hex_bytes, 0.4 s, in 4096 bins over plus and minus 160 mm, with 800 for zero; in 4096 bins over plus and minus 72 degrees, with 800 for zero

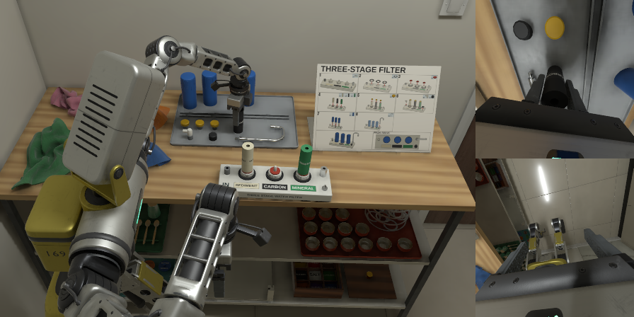R -26 825 532, 0 100 0, -1 0 -100, 110. L 15 1027 1285, 0 100 -1, 34 1 94, 40. Base. Camera 1938, 1 69 72, 100 -1 0

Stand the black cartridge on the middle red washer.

8008008008008008000007EB7EC7AC800800800C75800800800
